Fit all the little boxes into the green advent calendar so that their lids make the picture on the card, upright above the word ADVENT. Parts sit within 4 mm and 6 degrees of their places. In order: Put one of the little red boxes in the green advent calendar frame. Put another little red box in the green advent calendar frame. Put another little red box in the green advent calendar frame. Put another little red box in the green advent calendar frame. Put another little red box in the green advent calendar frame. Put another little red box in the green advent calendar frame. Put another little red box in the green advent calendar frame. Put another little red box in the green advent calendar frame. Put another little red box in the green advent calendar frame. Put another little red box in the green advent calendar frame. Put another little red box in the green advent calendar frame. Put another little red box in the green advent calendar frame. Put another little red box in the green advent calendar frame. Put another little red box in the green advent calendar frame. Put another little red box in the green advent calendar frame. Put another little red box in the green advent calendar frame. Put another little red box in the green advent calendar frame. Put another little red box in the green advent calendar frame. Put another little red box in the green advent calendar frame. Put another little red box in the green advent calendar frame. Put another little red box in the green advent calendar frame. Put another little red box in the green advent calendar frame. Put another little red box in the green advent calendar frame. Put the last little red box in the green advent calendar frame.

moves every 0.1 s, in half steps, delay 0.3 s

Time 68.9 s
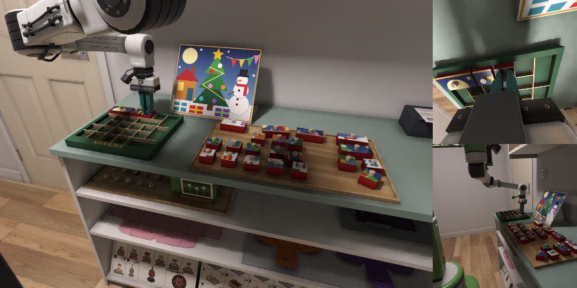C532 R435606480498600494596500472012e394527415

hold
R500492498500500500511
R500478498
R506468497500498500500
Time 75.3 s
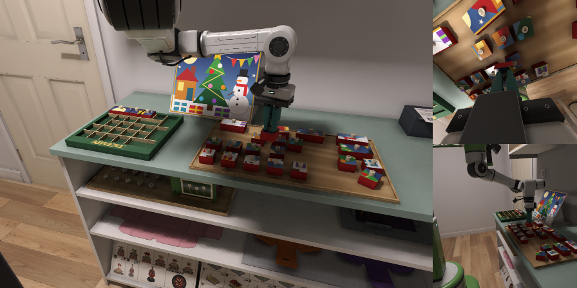C532 R536592422500600500583500445012e458539452

R403500560500534502500e394456466
R403498560500536500500
R401498560500536500500
R401500560500534502500
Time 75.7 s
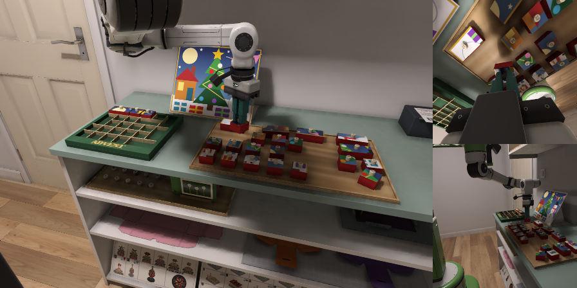C532 R515592435500600500566500425012e433531447

R403500560500534500500
R403500560502536500500e434462449
R401498560502536500500e446462452
R403498562500534500500e452488449
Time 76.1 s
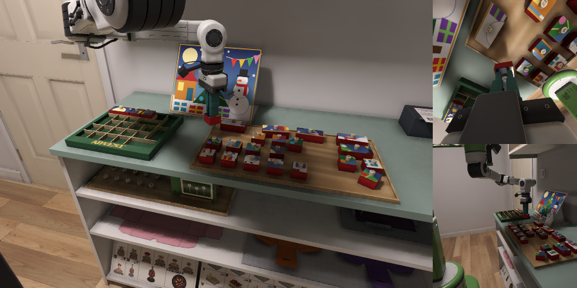C532 R494592448500600499545499411012e412523437

R403502562500534500500e457512446
R404504558502536500500
R410506555502536502500
R421508548500536502500
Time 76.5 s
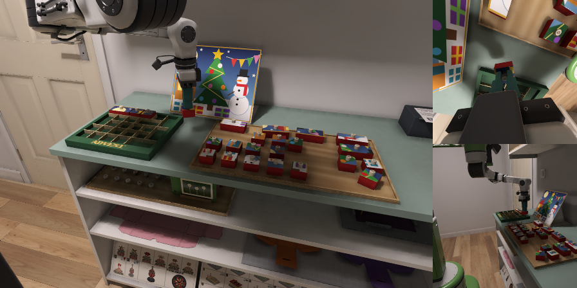C532 R473592461500600500521500402012e399517426

R438510538500536500500
R454510528502534500500
R474508517502528500500
R487506508500520500500
